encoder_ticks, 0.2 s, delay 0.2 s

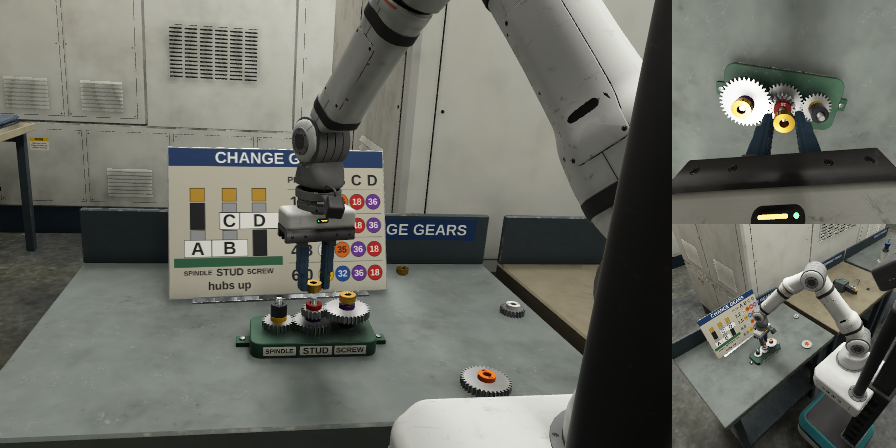R joints -29 34 107 0 39 -165, 510 249 968, -1 0 -100, -23 97 0, 26. Torso joints 572. Base. Camera -316 355 1306, 95 -16 -28, -15 -99 6
1720,2430,3269,2053,2496,172,26,572,0,0,2048

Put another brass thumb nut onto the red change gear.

1721,2434,3270,2048,2496,152,17,572,0,0,2048
